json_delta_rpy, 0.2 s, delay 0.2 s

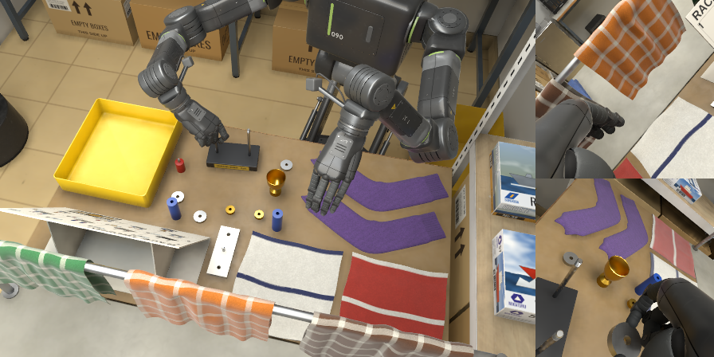R 508 -201 166, 0 0 -100, -10 100 0, 17, tips 18 24 106, 17 68 108, 7 45 65, -10 43 57, -22 41 52. L 584 156 342, 0 0 -100, -100 0 0, 96, tips 15 12 123, 21 -106 124, 4 -106 125, -13 -107 122, -28 -104 102. Base. Camera 1098 304 1173, -47 -26 -84, -50 87 1

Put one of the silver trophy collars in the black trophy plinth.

{"right": {"position": {"x": -17.7, "y": -7.9, "z": -2.9}, "rotation": {"roll": -0.1, "pitch": -0.3, "yaw": -3.5}, "grip": 0.02}, "left": {"position": {"x": -0.1, "y": -0.3, "z": 0.1}}}
